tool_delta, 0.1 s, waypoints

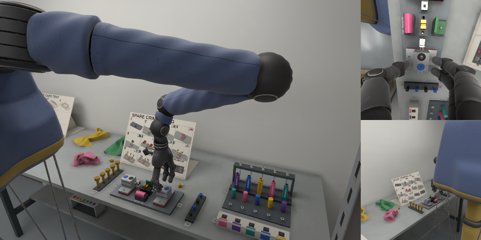R -91 641 842, 0 100 0, 42 0 91, 51, tips 0 -38 176, 15 36 178, -15 37 178. Base. Camera 1543, -1 38 92, 100 3 0

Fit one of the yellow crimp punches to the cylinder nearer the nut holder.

R503501496499499499492t500507500i500492500m500492500 B499500500
